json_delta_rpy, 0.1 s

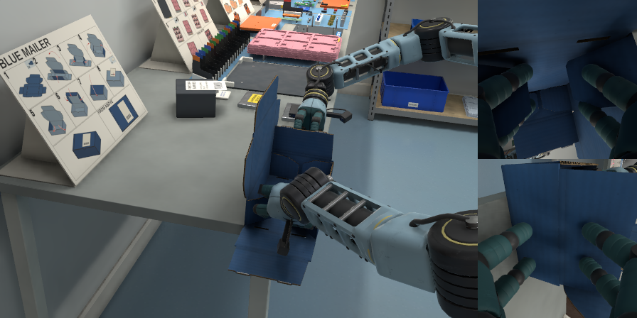R 485 -151 72, 3 92 -40, 1 40 92, 43, tips 19 -30 131, 19 29 131, -19 29 131, -19 -30 131. L 496 55 36, 26 -74 -63, 96 14 23, 42, tips 19 29 131, 19 -29 131, -19 -29 131, -19 29 131. Base. Camera 400 902 592, 19 -86 -47, -97 -24 4

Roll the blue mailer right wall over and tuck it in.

{"right": {"position": {"x": 0.6, "y": 6.5, "z": -1.0}, "rotation": {"roll": -5.4, "pitch": 0.4, "yaw": 0.0}, "grip": 0.39}, "left": {"grip": 0.57}}
